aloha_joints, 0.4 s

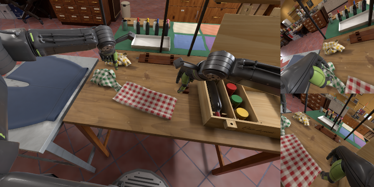R joints 90 45 -91 114 58 -67 75, 503 -108 126, -2 17 -99, 100 8 -1, 27, tips 15 18 124, 15 76 125, 7 43 74, -10 40 66, -21 39 60. L joints 103 39 -108 93 62 -73 92, 599 215 135, 4 -8 -100, -86 -50 0, 17, tips 15 -24 125, 15 -69 126, 6 -43 74, -10 -40 66, -21 -39 60. Torso joints 366. Base. Head 8 50. Camera 99 11 530, 63 9 -77, 14 -99 0
[1.795, 0.680, -1.877, 1.614, 1.082, -1.272, 1.612, 0.18, 0.015, -0.024, 0.125, 0.015, -0.069, 0.126, 0.006, -0.043, 0.074, -0.010, -0.040, 0.066, -0.021, -0.039, 0.060, 1.574, 0.787, -1.593, 1.990, 1.015, -1.166, 1.304, 0.28, 0.015, 0.018, 0.124, 0.015, 0.076, 0.125, 0.007, 0.043, 0.074, -0.010, 0.040, 0.066, -0.021, 0.039, 0.060, 0.366, 0.000, 0.000, 0.000, 0.141, 0.873]

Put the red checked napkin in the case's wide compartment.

[1.792, 0.680, -1.878, 1.614, 1.080, -1.270, 1.613, 0.18, 0.015, -0.024, 0.125, 0.015, -0.069, 0.126, 0.006, -0.044, 0.074, -0.010, -0.040, 0.066, -0.021, -0.039, 0.059, 1.572, 0.726, -1.602, 1.939, 1.072, -1.079, 1.091, 0.34, 0.015, 0.015, 0.124, 0.015, 0.079, 0.125, 0.007, 0.044, 0.074, -0.010, 0.040, 0.066, -0.021, 0.039, 0.060, 0.367, 0.000, 0.000, 0.000, 0.142, 0.873]
